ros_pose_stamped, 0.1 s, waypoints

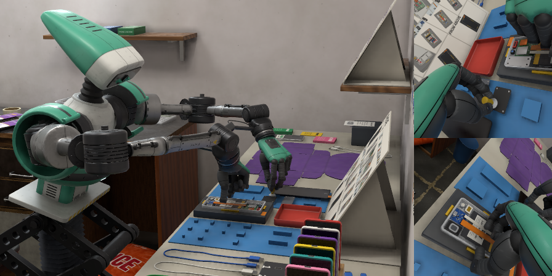R 508 -21 39, 0 -9 -100, 0 100 -9, 20, tips 17 22 107, 17 70 108, 6 44 74, -10 40 66, -22 39 59. L 605 117 46, 3 -3 -100, -70 71 -4, 4, tips 16 -36 125, 25 -55 126, 7 -56 125, -10 -43 56, -22 -42 51. Base. Camera 907 -1483 614, -29 92 -25, 96 29 -2
right_pose: {position: {x: 0.5081, y: -0.0213, z: 0.0387}, orientation: {x: -0.001, y: -0.999, z: 0.044, w: 0.000}}
right_gripper: {position: 0.0198}
right_thumb: {thumb_x: 0.0165, thumb_y: 0.0219, thumb_z: 0.1066}
right_index: {index_x: 0.0169, index_y: 0.0698, index_z: 0.1075}
right_middle: {middle_x: 0.0063, middle_y: 0.0436, middle_z: 0.0736}
right_ring: {ring_x: -0.0101, ring_y: 0.0403, ring_z: 0.0662}
right_little: {little_x: -0.0218, little_y: 0.0392, little_z: 0.0593}
left_pose: {position: {x: 0.6052, y: 0.1168, z: 0.0465}, orientation: {x: -0.379, y: 0.925, z: -0.019, w: 0.011}}
left_gripper: {position: 0.0044}
left_thumb: {thumb_x: 0.0156, thumb_y: -0.0362, thumb_z: 0.1249}
left_index: {index_x: 0.0247, index_y: -0.0551, index_z: 0.1257}
left_middle: {middle_x: 0.0067, middle_y: -0.0560, middle_z: 0.1252}
left_ring: {ring_x: -0.0099, ring_y: -0.0427, ring_z: 0.0561}
left_little: {little_x: -0.0219, little_y: -0.0419, little_z: 0.0510}
base: {forward: 0.0000, left: 0.0000, turn_left: 0.000}

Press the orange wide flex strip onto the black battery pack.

right_pose: {position: {x: 0.4944, y: -0.0130, z: 0.0353}, orientation: {x: -0.001, y: -0.998, z: 0.058, w: 0.000}}
right_gripper: {position: 0.0172}
right_thumb: {thumb_x: 0.0174, thumb_y: 0.0231, thumb_z: 0.1064}
right_index: {index_x: 0.0169, index_y: 0.0668, index_z: 0.1065}
right_middle: {middle_x: 0.0062, middle_y: 0.0436, middle_z: 0.0738}
right_ring: {ring_x: -0.0101, ring_y: 0.0404, ring_z: 0.0667}
right_little: {little_x: -0.0215, little_y: 0.0393, little_z: 0.0593}
left_pose: {position: {x: 0.6053, y: 0.1165, z: 0.0471}, orientation: {x: -0.375, y: 0.927, z: -0.019, w: 0.011}}
left_gripper: {position: 0.0000}
left_thumb: {thumb_x: 0.0172, thumb_y: -0.0480, thumb_z: 0.1212}
left_index: {index_x: 0.0221, index_y: -0.0472, index_z: 0.1227}
left_middle: {middle_x: 0.0065, middle_y: -0.0510, middle_z: 0.1230}
left_ring: {ring_x: -0.0099, ring_y: -0.0424, ring_z: 0.0568}
left_little: {little_x: -0.0218, little_y: -0.0413, little_z: 0.0515}
base: {forward: 0.0005, left: -0.0001, turn_left: 0.000}
